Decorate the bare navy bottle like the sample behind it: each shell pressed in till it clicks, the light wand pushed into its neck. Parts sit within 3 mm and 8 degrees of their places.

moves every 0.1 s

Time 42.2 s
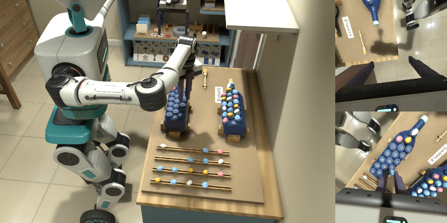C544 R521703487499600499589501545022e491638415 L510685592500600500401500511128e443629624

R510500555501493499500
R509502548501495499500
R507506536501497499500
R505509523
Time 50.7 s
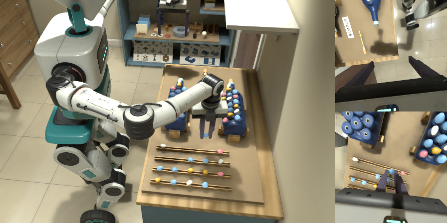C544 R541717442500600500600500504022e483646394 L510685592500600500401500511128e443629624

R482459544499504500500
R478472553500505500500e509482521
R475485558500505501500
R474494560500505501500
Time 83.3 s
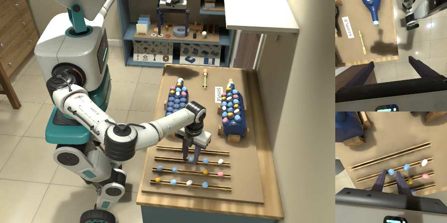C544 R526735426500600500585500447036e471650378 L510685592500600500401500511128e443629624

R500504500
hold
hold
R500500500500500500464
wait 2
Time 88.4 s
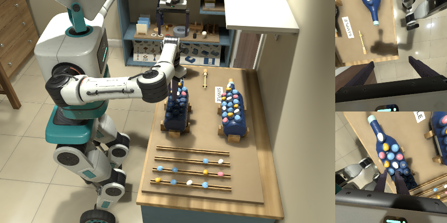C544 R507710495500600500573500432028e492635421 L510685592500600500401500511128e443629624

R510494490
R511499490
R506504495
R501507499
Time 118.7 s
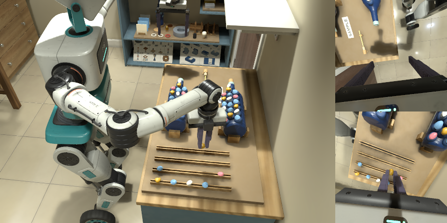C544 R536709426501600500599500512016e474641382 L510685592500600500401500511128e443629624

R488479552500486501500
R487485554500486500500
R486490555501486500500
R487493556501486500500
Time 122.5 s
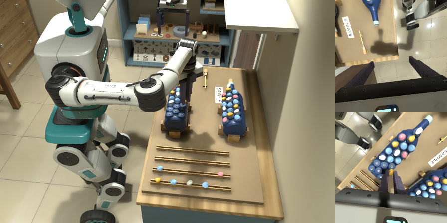C544 R522705482500600500586500551015e491637413 L510685592500600500401500511128e443629624

R500493499
R500486495500501500500
R499488480500507498500
R498496462500515496500
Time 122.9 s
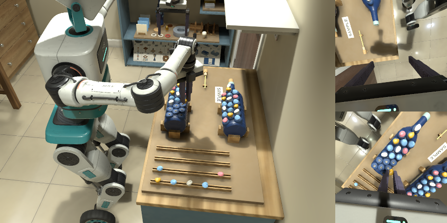C544 R522701476503600500590497544015e489635409 L510685592500600500401500511128e443629624

R498501448501520495500
R498506442502523495500e472501449
R498517443501524494500
R498529448501523494500
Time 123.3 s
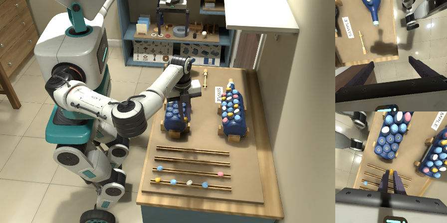C544 R521706451512599500599488510015e478636387 L510685592500600500401500511128e443629624

R499542460501521495500
R499549473500517496500
R499543486500510497500
R500531495
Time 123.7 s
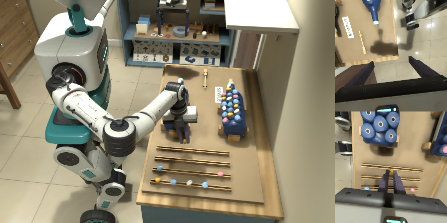C544 R521724441517599498598483490015e471645378 L510685592500600500401500511128e443629624

R500519499
R500511500
R500505500
hold
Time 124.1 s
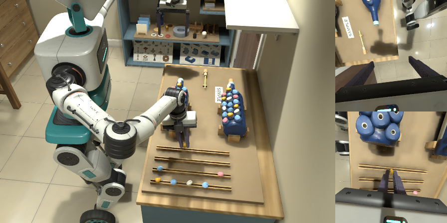C544 R521730440517598498598483489015e471648378 L510685592500600500401500511128e443629624

hold
R500503501
R500505501
R500505501
R500504500
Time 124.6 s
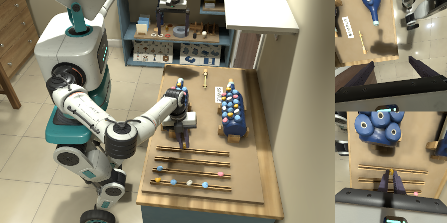C544 R521731441517598498598483490016e471649379 L510685592500600500401500511128e443629624

R500504500e502498503
R500504500
hold
hold
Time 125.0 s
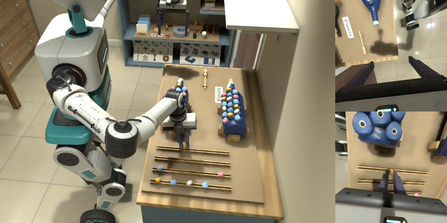C544 R521733441517598498598482490016e472648379 L510685592500600500401500511128e443629624

hold
hold
R500502500
R500504500
hold
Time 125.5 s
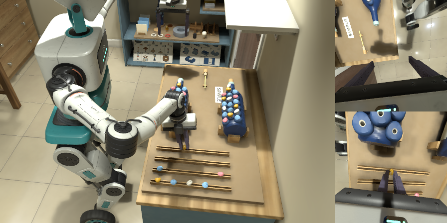C544 R521734441517598499598483490016e472649379 L510685592500600500401500511128e443629624

hold
hold
R500500499499500500520
hold
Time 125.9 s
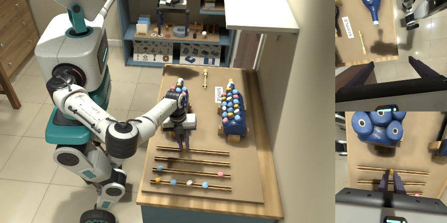C544 R521734441517598498598483490016e472649379 L510685592500600500401500511128e443629624

R500500499500500500500
hold
hold
hold
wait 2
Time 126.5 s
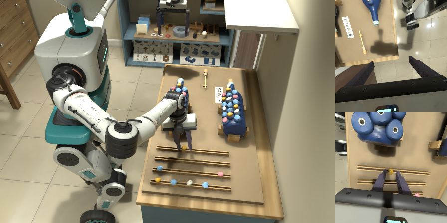C544 R521734441517598498598483490036e472649379 L510685592500600500401500511128e443629624

R498499500501500510500
R496497501502500518500
R498493502502500513500
R501490501
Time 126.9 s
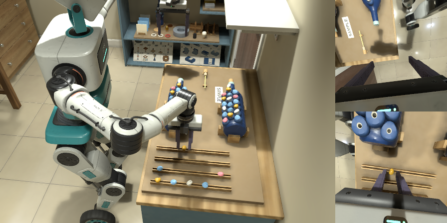C544 R520733441501600500599499489036e475648383 L510685592500600500401500511128e443629624

R502492500
R501496500
hold
hold
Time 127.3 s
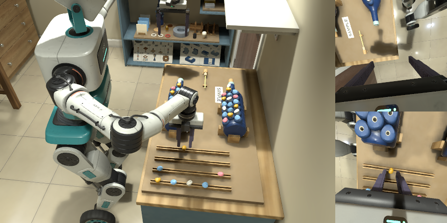C544 R520730441500600500599500489036e475648383 L510685592500600500401500511128e443629624

hold
R500507500
R500513500
R500512500
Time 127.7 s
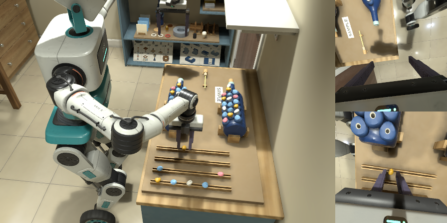C544 R520734441500600500599500489036e475649383 L510685592500600500401500511128e443629624

R500508500
hold
hold
R501500500500500500464
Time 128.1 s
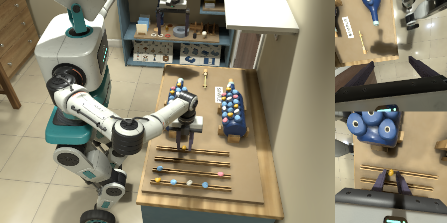C544 R520735441500600500599500489036e475650383 L510685592500600500401500511128e443629624

hold
R500500500
hold
hold
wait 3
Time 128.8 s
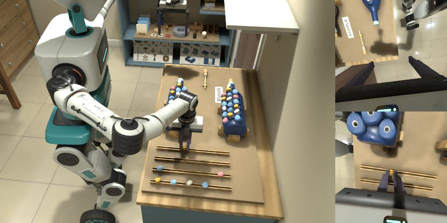C544 R521735441500600500599500489017e476650383 L510685592500600500401500511128e443629624

R500493500
R500485500500499500500
R500474501500494500500
R500464504500489500500
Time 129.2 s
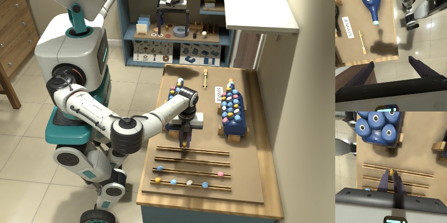C544 R521728441500600500600500493017e475647383 L510685592500600500401500511128e443629624

R500456511499485500500
R500453520499483500500e508477512
R501458532500481501500e514477521
R502467542500480501500
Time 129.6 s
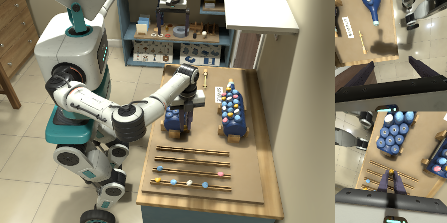C544 R521709450500600500598500519017e478638388 L510685592500600500401500511128e443629624

R502479548500481500500
R503488552500482500500
R502496550500484500500
R502501544501487500500
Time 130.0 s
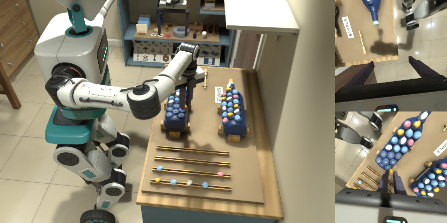C544 R521702472499600499589501546017e488635406 L510685592500600500401500511128e443629624

R502506532501493499500
R501509520
R500508510
R501505503
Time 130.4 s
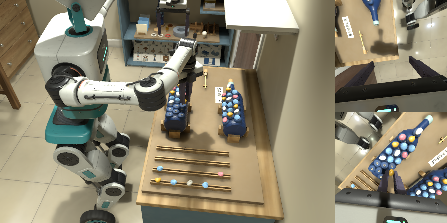C544 R522705482500600500586500551017e491637414 L510685592500600500401500511128e443629624

hold
R500501499
hold
hold
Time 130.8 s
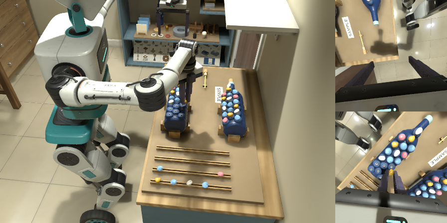C544 R522706482500600500586500551017e491637414 L510685592500600500401500511128e443629624

R497503505
R494506510
R495507507500499500500
R499507502
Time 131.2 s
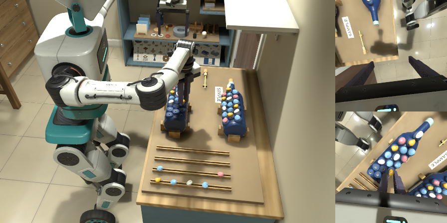C544 R520708485500600500586500551017e491638415 L510685592500600500401500511128e443629624

R500507500
R500507500
R499509499
R500510499
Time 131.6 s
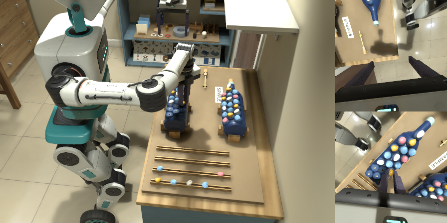C544 R520711485501600501586499552017e491639415 L510685592500600500401500511128e443629624

hold
R498509499
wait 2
R498505499
R498501499499500502510
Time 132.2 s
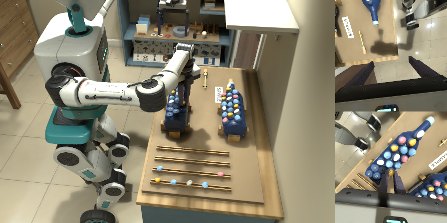C544 R520711485501600501586498551017e491639415 L510685592500600500401500511128e443629624

R498500499499500502505
R499500499
hold
R500500500500500500500
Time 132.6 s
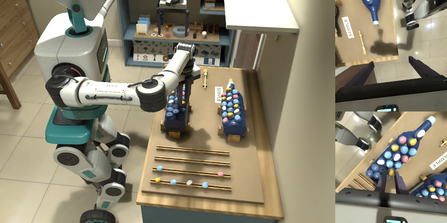C544 R520711485500600500586500551022e491639415 L510685592500600500401500511128e443629624

hold
hold
hold
hold
R501492498
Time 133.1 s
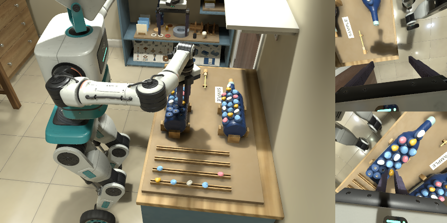C544 R520711485500600500586500551022e491639415 L510685592500600500401500511128e443629624

R500485494
R494486480500503500500
R487492464500506500514e486492464
R482497450500509500500
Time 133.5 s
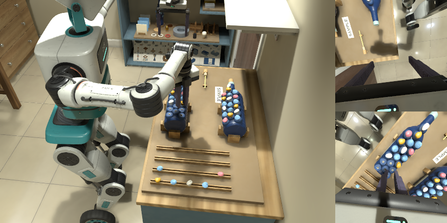C544 R517705473501600500589499546022e488636406 L510685592500600500401500511128e443629624

R478501442500510501500
R478504440500511501500
R478506440499511501500
R477509440499511501500
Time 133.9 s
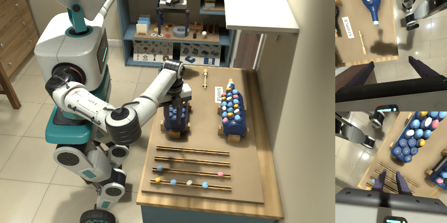C544 R507707446500600500595499530036e474638382 L510685592500600500401500511128e443629624

R477512440500512501500e452508457
R478518442500511501500
R480524446499510500500
R484531456499509500500
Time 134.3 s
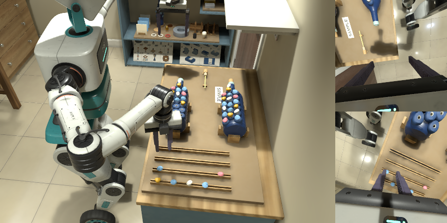C544 R499715424501600501599499516036e451644365 L510685592500600500401500511128e443629624

R489534469499507501500
R494531483499504501500
R498524493
R499515498
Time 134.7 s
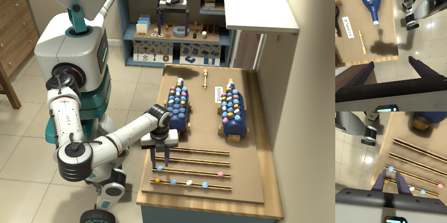C544 R496729415500600500600500509036e444648361 L510685592500600500401500511128e443629624

R500508500
R500503500
hold
R500500500
hold
R500501500
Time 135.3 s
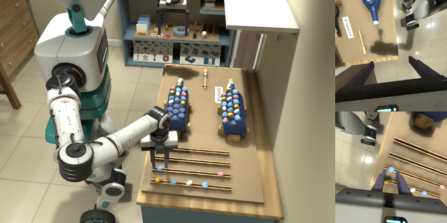C544 R496730415500600500600500509036e444649362 L510685592500600500401500511128e443629624

R500508500
R500515500
R500514500
R500509500
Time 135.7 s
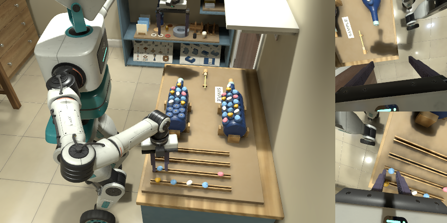C544 R495734415500600500600500509036e445650362 L510685592500600500401500511128e443629624

R500505500
hold
hold
R500499500500500500464
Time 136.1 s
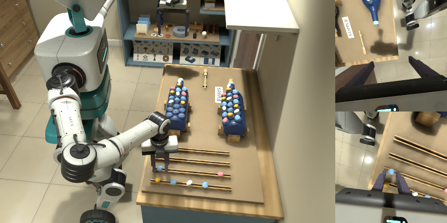C544 R496736415500600500600500509036e446651362 L510685592500600500401500511128e443629624

hold
hold
hold
hold
hold
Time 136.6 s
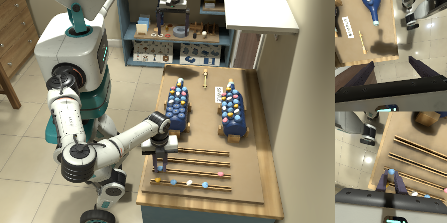C544 R496736415500600500600500509022e445651362 L510685592500600500401500511128e443629624

R500493500
R500484500
R501472503500502500500
R502462509500503500500e503487502
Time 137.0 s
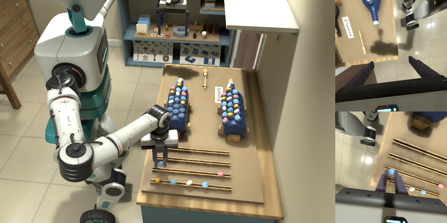C544 R496727416500600500600500507022e445649362 L510685592500600500401500511128e443629624

R505457520500503500500
R509456532500504500500
R512463543500505501500
R514472550500505501500
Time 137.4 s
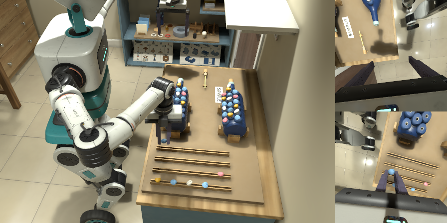C544 R500709431500600500600500500022e456642367 L510685592500600500401500511128e443629624

R515481554500505500500
R516487556501505499500
R516492557501504500500e540486543
R516496556501504500500
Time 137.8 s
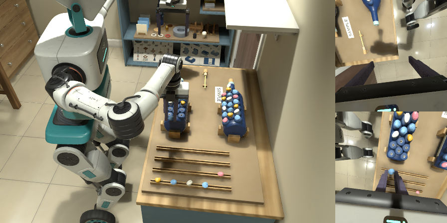C544 R506704453499600499600501494022e475635385 L510685591500600500401500511128e443629624

R515499553501504499500
R513501547501503499500
R510502536
R507504524
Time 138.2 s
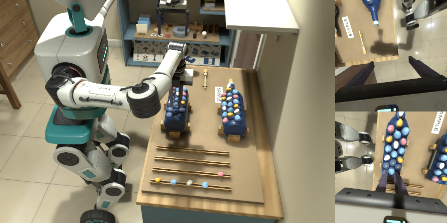C544 R511704475500600500599500490022e486634403 L510685592500600500401500511128e443629624

R504505512
R501505504
R500503500
hold
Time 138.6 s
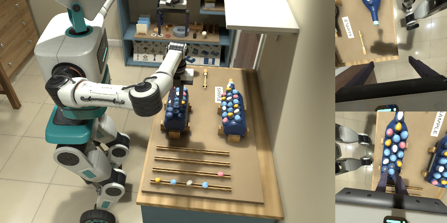C544 R512706477500600500599500490022e488635406 L510685592500600500401500511128e443629624

hold
hold
R501503506
R501507511
R501508509
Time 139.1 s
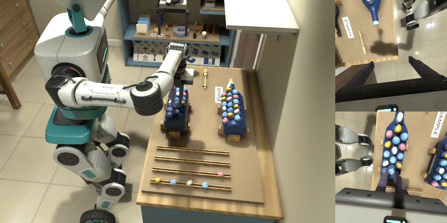C544 R512707480500600500599500490022e489636408 L510685592500600500401500511128e443629624

R501506503
R500506500
R499507499
R500509499
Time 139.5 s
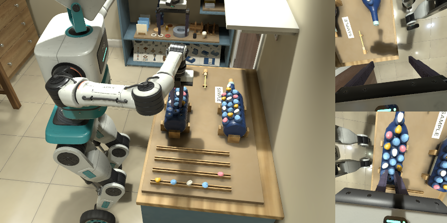C544 R512710480500600500599500490022e489637409 L510685592500600500401500511128e443629624

R500510499
R500509499
hold
hold
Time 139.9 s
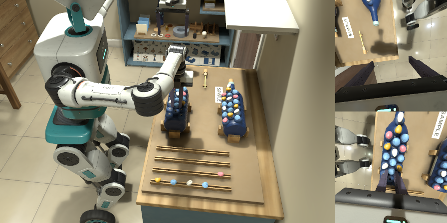C544 R512710481501600501599500490022e489637409 L509685592500600500401500511128e443629624

R500504499
R500501499499500501510
R500500499499500500505
hold
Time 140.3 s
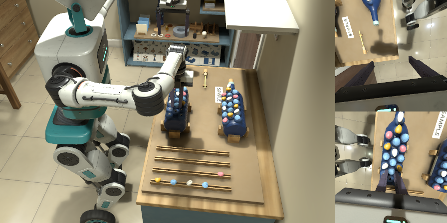C544 R512710481500600500599500490022e489637409 L510685592500600500401500511128e443629624

hold
hold
hold
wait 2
R500493499
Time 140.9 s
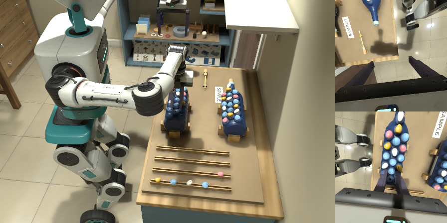C544 R512710480500600500599500490027e489637409 L510685592500600500401500511128e443629624

R500486494
R498487480500503500500
R497492465500506501509
R497496452500507501500e479497460
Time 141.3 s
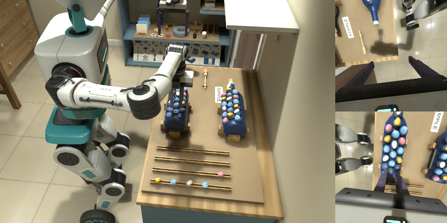C544 R512706472500600500599500485027e486635401 L510685592500600500401500511128e443629624

R497500445500508500500
R496503442500509500500
R496504441500509500500
R497505441499509500500
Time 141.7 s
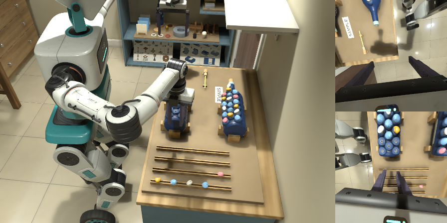C544 R511706450501600501597500474036e472637381 L510685592500600500401500511128e443629624

R496507442499510501500
R496510443499510501500
R496514443499510500500e463508475
R497519445499509500500
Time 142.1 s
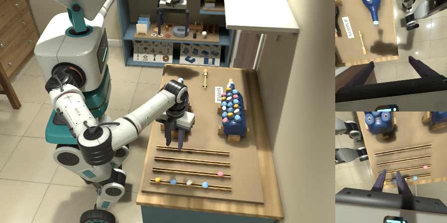C544 R509711420500600500591500458036e456642367 L510685592500600500401500511128e443629624

R497523449500508500500
R498529459500507500500
R498532471499506500500
R499528484499504500500
